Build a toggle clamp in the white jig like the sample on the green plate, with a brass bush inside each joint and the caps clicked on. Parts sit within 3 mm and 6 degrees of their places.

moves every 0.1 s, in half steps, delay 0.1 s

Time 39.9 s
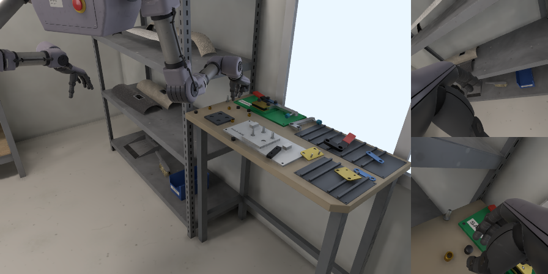C529 R535640601494599513551492586027t515526625i522567626m505568625r489540566l473538559e480595507 L360628584500600500458500409096t515512623i526395624m505394625r484394622l460398603e315560491

R491500564503488503500
R493500541501494501500
hold
R499500501500500500500
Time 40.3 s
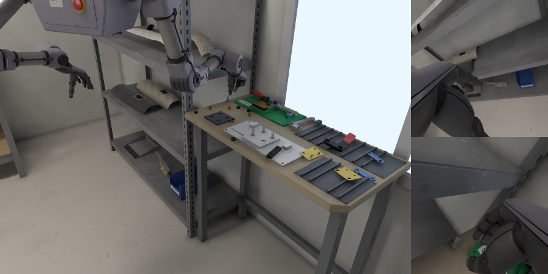C529 R532640616491599513542492590027t515526625i522567626m505568625r489540566l473538559e481592521 L360628584500600500458500409096t515512623i526395624m505394625r484394622l460398603e315560492

R500502497
hold
R500508506501486499500t500497500i500503500m500503501
R496522516501466496500t500496500i500504500m500504501
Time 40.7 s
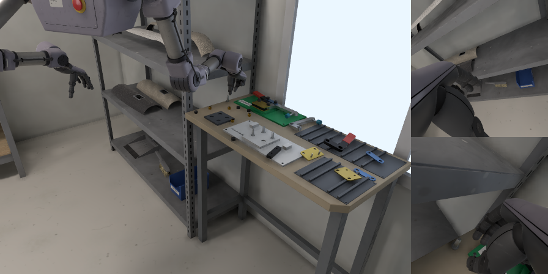C529 R532640616491599513542492590027t515526625i522567626m505568625r489540566l473538559e481592521 L360628584500600500458500409096t515512623i526395624m505394625r484394622l460398603e315560492

R492532523504450493500m500503500
R489536526506442491500i500502500
R488536521506446494500
R489532520504460496500
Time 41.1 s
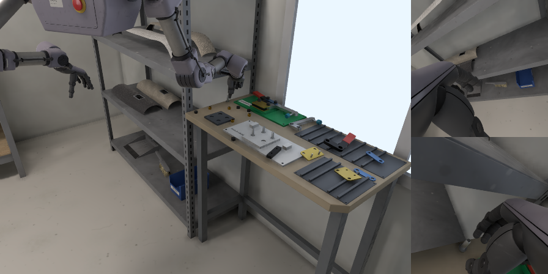C529 R530647621491599512505488599034t514522625i523572626m505571625r489540566l473538559e489588528 L360628584500600500458500409096t515512623i526395624m505394625r484394622l460398603e315560492

R489528517503478497500
R489524514
R493516507500498500500
R497506503
